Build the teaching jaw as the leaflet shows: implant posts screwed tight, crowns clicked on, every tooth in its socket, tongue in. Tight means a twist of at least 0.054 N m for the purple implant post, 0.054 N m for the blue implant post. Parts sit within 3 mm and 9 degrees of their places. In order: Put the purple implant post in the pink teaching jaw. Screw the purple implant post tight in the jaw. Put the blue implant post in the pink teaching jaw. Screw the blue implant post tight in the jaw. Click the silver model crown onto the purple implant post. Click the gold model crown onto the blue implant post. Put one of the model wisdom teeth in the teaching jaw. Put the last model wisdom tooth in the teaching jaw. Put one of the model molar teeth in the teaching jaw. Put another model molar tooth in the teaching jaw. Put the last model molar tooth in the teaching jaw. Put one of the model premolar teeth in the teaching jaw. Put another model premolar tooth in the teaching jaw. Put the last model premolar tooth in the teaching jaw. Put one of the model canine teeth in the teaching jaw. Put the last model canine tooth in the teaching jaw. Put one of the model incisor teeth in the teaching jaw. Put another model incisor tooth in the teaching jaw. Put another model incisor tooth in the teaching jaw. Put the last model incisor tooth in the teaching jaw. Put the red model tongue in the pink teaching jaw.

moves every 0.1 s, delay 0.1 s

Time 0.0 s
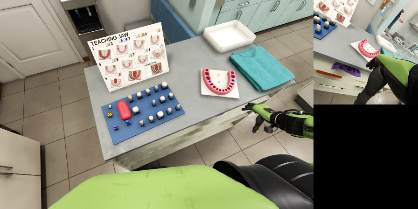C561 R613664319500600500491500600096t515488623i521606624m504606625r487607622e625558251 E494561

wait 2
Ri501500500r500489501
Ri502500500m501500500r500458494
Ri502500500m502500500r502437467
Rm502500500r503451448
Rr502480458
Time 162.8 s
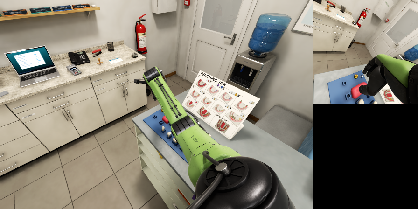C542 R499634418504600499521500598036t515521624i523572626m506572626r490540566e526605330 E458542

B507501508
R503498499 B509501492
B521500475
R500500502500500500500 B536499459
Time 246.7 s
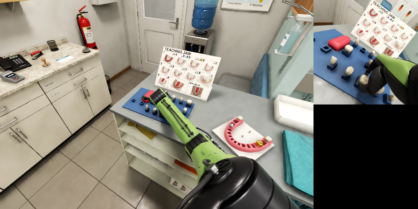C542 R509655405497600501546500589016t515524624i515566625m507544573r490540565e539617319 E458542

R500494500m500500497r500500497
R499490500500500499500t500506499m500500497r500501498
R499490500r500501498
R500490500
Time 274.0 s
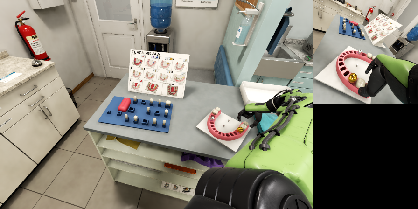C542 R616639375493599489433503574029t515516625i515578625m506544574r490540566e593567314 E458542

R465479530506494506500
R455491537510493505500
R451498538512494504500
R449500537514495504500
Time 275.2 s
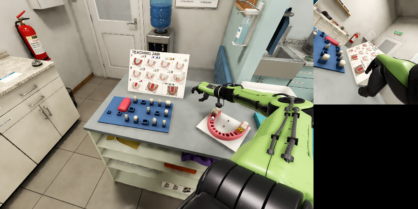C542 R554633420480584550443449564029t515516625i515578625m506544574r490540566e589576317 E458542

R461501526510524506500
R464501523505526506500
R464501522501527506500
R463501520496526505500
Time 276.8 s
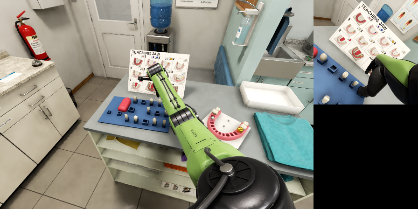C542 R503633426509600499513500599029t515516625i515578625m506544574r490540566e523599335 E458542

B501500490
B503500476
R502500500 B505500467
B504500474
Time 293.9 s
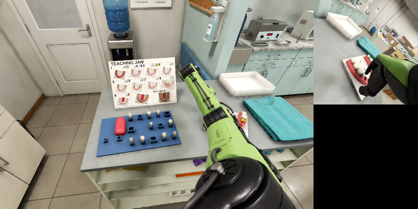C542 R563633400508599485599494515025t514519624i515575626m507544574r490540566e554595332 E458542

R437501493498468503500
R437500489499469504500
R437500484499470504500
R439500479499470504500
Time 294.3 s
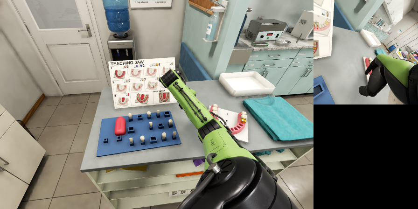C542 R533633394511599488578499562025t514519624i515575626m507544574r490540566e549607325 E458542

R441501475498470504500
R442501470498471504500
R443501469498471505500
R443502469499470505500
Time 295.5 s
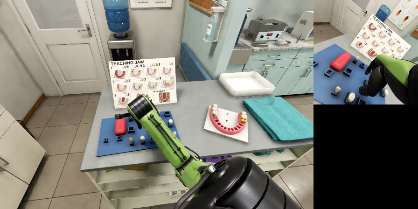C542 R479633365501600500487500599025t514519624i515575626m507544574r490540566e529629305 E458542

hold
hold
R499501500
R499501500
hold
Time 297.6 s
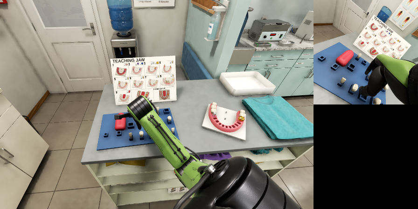C542 R478633365501600500487500599025t514519624i515575626m507544574r490540566e529629305 E458542

R502534500500500502500
R502539501
R501535500500500502500
R501527499500500502500
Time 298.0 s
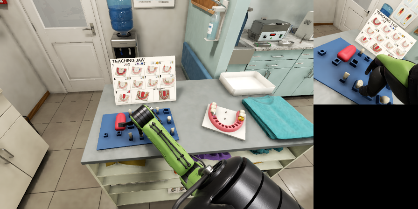C542 R479647365499600499487500599025t514519624i515575626m507544574r490540566e533631300 E458542

R500518499500500502500
R500509500
hold
hold
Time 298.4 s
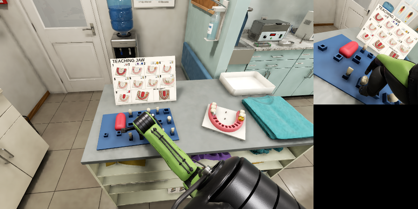C542 R479653365497600499487500599025t514519624i515575626m507544574r490540566e536633296 E458542

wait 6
Rt500505500i500495500
hold
Ri500494500
Rt500504500i500494500
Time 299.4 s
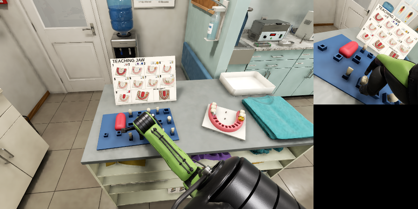C542 R479653365497600499487500599019t515523624i515571626m507544574r490540566e536633296 E458542

Ri500494500
Rt500503500i500494500
Rt500504500i500494500
Ri500494500
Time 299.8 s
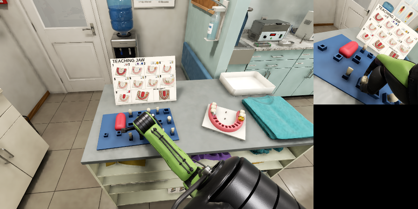C542 R479653365497600499487500599013t515526624i515564626m507544574r490540566e536633296 E458542

Rt501502500i501496499
Rt501504499i501495498m500500498r500500498
R500498500m500500497r500500497
R500494500500500499500m500500497r500500497
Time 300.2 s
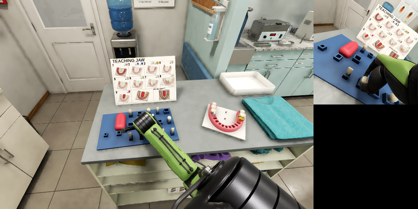C542 R479653365497600499487500599012t515526625i515562626m507544573r490540565e536633296 E458542

R500491500t500504499m500500497r500500497
R500490500
R500490500
R500490500500500499500
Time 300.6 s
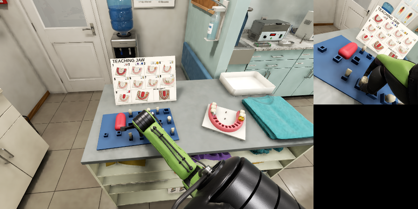C542 R479650365498600500487500599012t515526624i516562625m507544569r490540561e535632297 E458542

R500486500
R500480500500500499500
R499473500500500498500
R499466500500500498500
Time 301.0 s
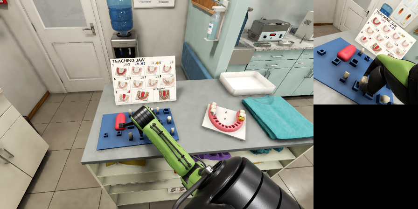C542 R479644365499600500487500599012t515526624i516562625m507544569r490540561e533631300 E458542

R500471500500500498500
R500486500
hold
hold
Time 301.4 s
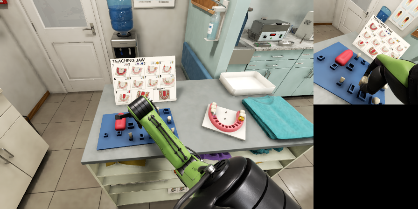C542 R479633365502600500487500599012t515526624i516562625m507544569r490540561e529629305 E458542

R513502513510500501500
R527502526519499502500
R534502530523495501500
R534501529524491501500
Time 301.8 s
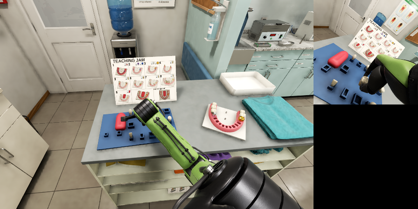C542 R485634371501599514487486598012t515526624i516562625m507544569r490540561e541628305 E458542

R530500524522486500500
R524500520519483499500
R520500517515480499500
R516500516511478498500
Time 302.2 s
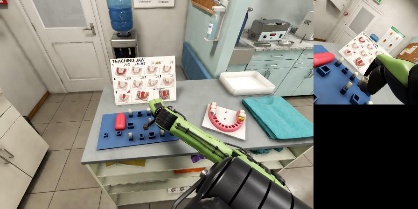C542 R497634383495590544469457585012t515526624i516562625m507544569r490540561e570615304 E458542

R514500515508477498500
R513500515505477498500
R514500513502478498500
R517500512499479497500
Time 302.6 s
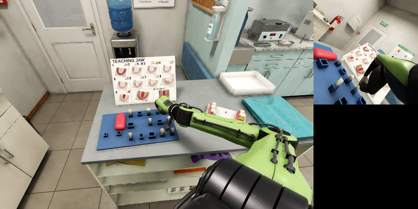C542 R504634390482584551442449564012t515526624i516562625m507544569r490540561e587592310 E458542

R522500512497479497500
R528500512495480497500
R534499510492483497500
R540499507491485496500
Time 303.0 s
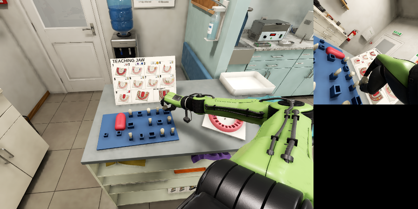C542 R513634395471587541423454545012t515526624i516562625m507544569r490540561e589572317 E458542

R548499505489487496500
R555498501488490496500
R559498498488493495500
R560499495488495495500
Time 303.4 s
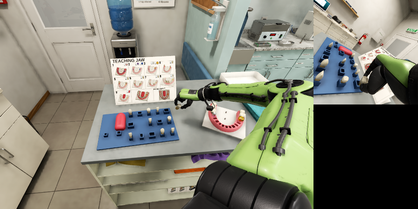C542 R537634397471594518413466535012t515526624i516562625m507544569r490540561e586559323 E458542

R560499491489498495500
R560499489490501494500
R560500486490503494500
R560501484491504494500
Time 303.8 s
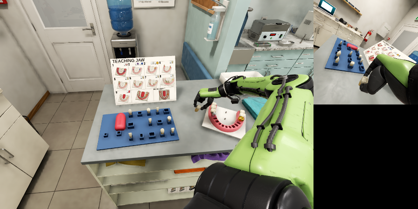C542 R563634393478597503410478538012t515526624i516562625m507544569r490540561e586559323 E458542

R559501483492505494500
R558501481493507494500
R557501478494508493500
R554500476495508493500
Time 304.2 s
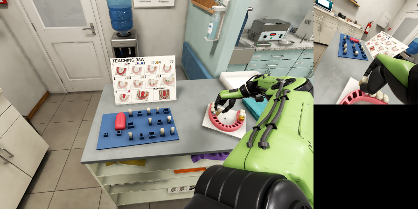C542 R586633386485599494412489546012t515526624i516562625m507544569r490540561e587561322 E458542

R547501477496507494500
R537501481497506496500t501505499i500497499m500500499r500501499
R521501489498504497500
hold
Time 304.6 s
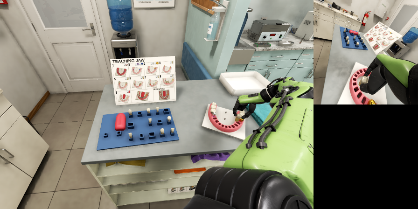C542 R608632376492599490417499556012t515527624i515563625m507544569r490541561e591565318 E458542

hold
hold
B501500499
B508500494
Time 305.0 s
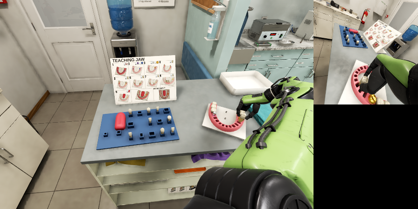C542 R608632376493599489417500556012t515527624i515563625m507544568r490541560e591564318 E458542

B521500483
R498500501 B536499471
R498500502 B548498461
B555498456
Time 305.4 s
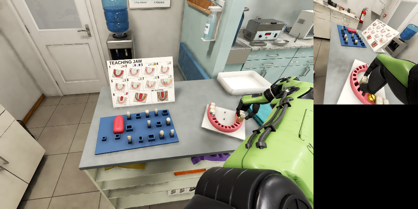C542 R608633376493599489417500556012t515527624i515563625m507544568r490541560e590565319 E458542

R500501500 B558497455
B555498457
B548498464
B537499472
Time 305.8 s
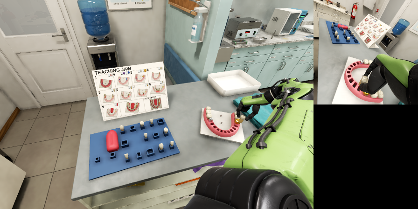C542 R609634375493599489417500556012t515527624i515563625m507544568r490541560e591565317 E458542

B523499482
R500499499
R501499498
hold
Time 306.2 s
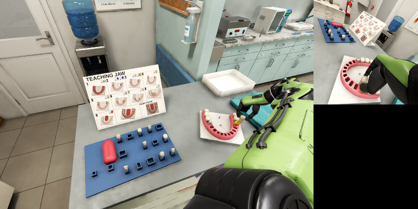C542 R608634375493599489417501556012t515527624i515563625m507544568r490541560e591565317 E458542

hold
hold
hold
hold
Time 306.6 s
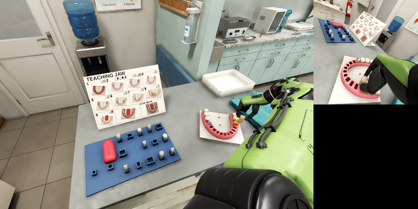C542 R608634375493599489417500556012t515527624i515563625m507544568r490541560e591565317 E458542

hold
R498509501501500499500
R495519502503500498500
R495524501503500498500t499504499
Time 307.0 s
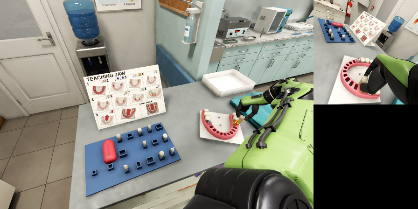C542 R608637376494599490417501556012t515527624i515563625m507544568r490541560e591565317 E458542

R497522500503501498500
R499513499
R500504499501500499500
hold
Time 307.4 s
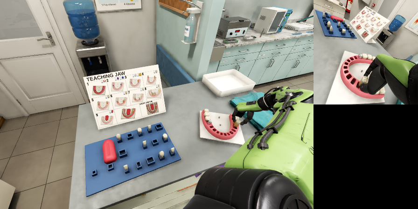C542 R607644376496600494418501557012t514527624i515563625m507544568r490541560e592566316 E458542

hold
hold
R500501499501501501500
R500503499502501501500
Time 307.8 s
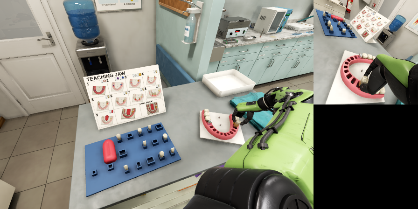C542 R607644376496600494418500557012t514527624i515563625m507544568r490541560e592567315 E458542

R500507499502501500500
R499511499502500499500
R499513499502500498500
R499512499503500498500
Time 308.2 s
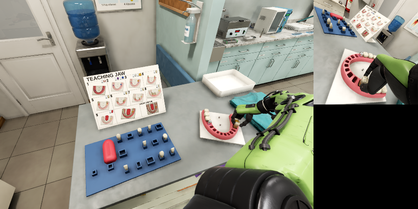C542 R607649375497600497418499558012t514527624i515563625m507544568r490541560e593568314 E458542

R499510499
R499508499502500499500
R500505500t502504499
hold
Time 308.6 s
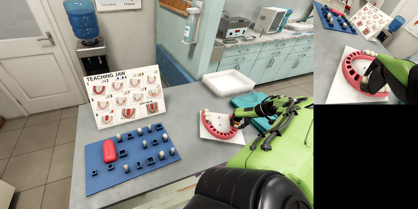C542 R607652375499600500418499558012t514527624i515563625m507544568r490541560e594569313 E458542

hold
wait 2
Rt500502500i500498500
R500500500t500499500i500499500
Rt500498500i500501500
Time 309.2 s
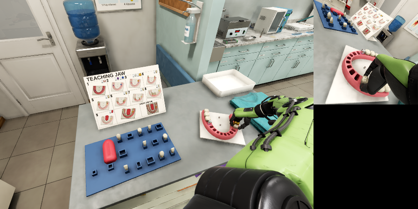C542 R607652375499600500418499558012t515527624i515563626m507544568r490541560e594569313 E458542

R500500500t500497500i500503500
Rt500496500i500504500
Rt500493500i500510500m500500502r500500501
Rt500496500m500499503r500499503
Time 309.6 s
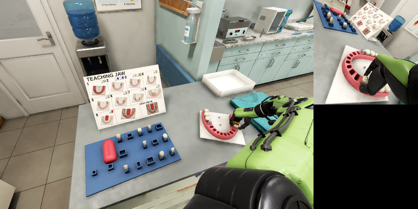C542 R607652375499600500418499558018t515523624i515567626m507544568r490541560e594569313 E458542

Rm500499503r500499504
Rm499500503r500499504
Rm499501503
hold
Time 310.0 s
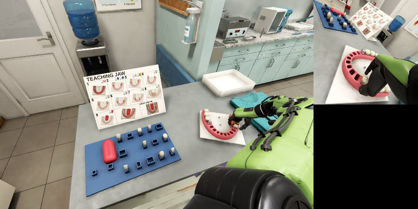C542 R607652375499600500418499558024t515520624i515574626m507543572r490540564e594569313 E458542

Rr500500501
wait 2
R500495500499500501500
R500487500497500502500
R500476501495500503500
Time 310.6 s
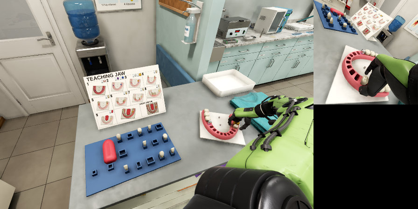C542 R607652375498600500419499558025t515520624i515575626m506544574r490540566e594569313 E458542

R500464502493499505500
R489462506494497507500
R469471514498493508500
R453483519503489508500
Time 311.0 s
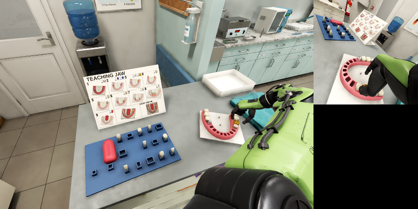C542 R605638376491599492418498557025t515520624i515575626m506544574r490540566e591566317 E458542

R445494520505488508500
R442499517507489508500
R441500514508490508500
R440500512510490508500
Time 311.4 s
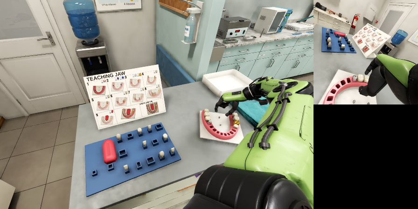C542 R582634385481598495410485542025t515520624i515575626m506544574r490540566e588562321 E458542

R439500509510492508500
R439501507511494509500
R439501505512496509500
R440501502513498508500
